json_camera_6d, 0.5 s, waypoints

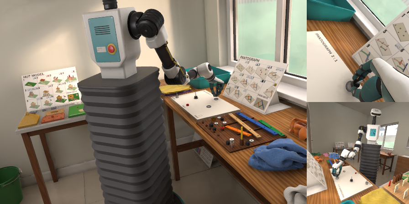R 415 -53 1724, 13 93 33, 80 -30 52, 14, tips 15 32 124, 24 61 125, 6 61 125, -10 43 56, -22 42 51. Base. Camera 634, -12 -93 -34
{"arm": {"position": [0.415, -0.053, 1.724], "rotation": [-0.590, -0.196, 0.783, 0.796, -0.302, 0.525], "gripper": 0.014, "thumb": [0.015, 0.032, 0.124], "index": [0.024, 0.061, 0.125], "middle": [0.006, 0.061, 0.125], "ring": [-0.010, 0.043, 0.056], "little": [-0.022, 0.042, 0.051]}, "base": [0.000, 0.000, 0.000]}

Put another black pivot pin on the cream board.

{"arm": {"position": [0.416, -0.037, 1.729], "rotation": [-0.590, -0.190, 0.785, 0.793, -0.316, 0.520], "gripper": 0.000, "thumb": [0.017, 0.045, 0.120], "index": [0.023, 0.052, 0.123], "middle": [0.006, 0.056, 0.123], "ring": [-0.011, 0.043, 0.056], "little": [-0.021, 0.041, 0.051]}, "base": [0.000, 0.000, 0.000]}
